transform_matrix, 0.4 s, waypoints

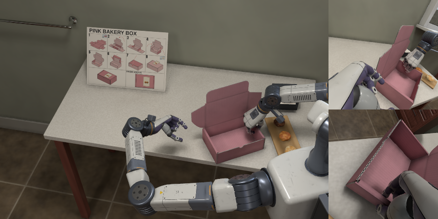R 545 -28 44, 15 -24 -96, -6 96 -26, 0, tips 15 38 123, 17 56 122, 7 46 61, -10 42 56, -22 42 51. L 515 316 170, -40 -72 -57, -86 51 -5, 34, tips 15 -13 124, 15 -80 126, 6 -44 74, -10 -40 66, -21 -39 59. Camera -640 586 1540, 69 -12 -72, -22 -97 -5
right matrix: -0.986 -0.065 0.155 0.545 -0.101 0.965 -0.243 -0.028 -0.134 -0.255 -0.958 0.044; gripper: 0.000; thumb: 0.015 0.038 0.123; index: 0.017 0.056 0.122; middle: 0.007 0.046 0.061; ring: -0.010 0.042 0.056; little: -0.022 0.042 0.051
left matrix: -0.325 -0.856 -0.401 0.515 -0.466 0.514 -0.720 0.316 0.823 -0.047 -0.566 0.170; gripper: 0.034; thumb: 0.015 -0.013 0.124; index: 0.015 -0.080 0.126; middle: 0.006 -0.044 0.074; ring: -0.010 -0.040 0.066; little: -0.021 -0.039 0.059

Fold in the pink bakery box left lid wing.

right matrix: -0.985 -0.064 0.159 0.545 -0.102 0.964 -0.247 -0.029 -0.138 -0.259 -0.956 0.033; thumb: 0.021 0.078 0.099; index: 0.022 0.026 0.104; middle: 0.007 0.045 0.063; ring: -0.010 0.043 0.056
left matrix: -0.293 -0.956 0.002 0.568 -0.331 0.100 -0.939 0.298 0.897 -0.275 -0.345 0.152; gripper: 0.035; middle: 0.007 -0.044 0.073; little: -0.022 -0.039 0.059
